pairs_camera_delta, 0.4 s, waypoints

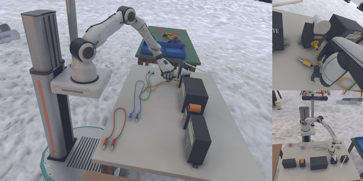R 268 -98 1543, 4 79 61, 67 43 -61, 9, tips 25 45 154, 25 88 157, 9 62 105, -14 57 94, -31 56 85. Base. Camera 716, 8 -86 -51

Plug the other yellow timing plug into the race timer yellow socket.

position x=+15 y=+14 z=+26 rotation rx=-0.4 ry=+0.1 rz=-0.2 grip=-3 thumb thumb_x=+0 thumb_y=+1 thumb_z=-1 index index_x=+0 index_y=-3 index_z=+0 middle middle_x=+0 middle_y=+0 middle_z=+0 ring ring_x=+0 ring_y=+1 ring_z=-1 little little_x=+1 little_y=+0 little_z=-1 | base forward=+0 left=+0 turn_left=+0.0
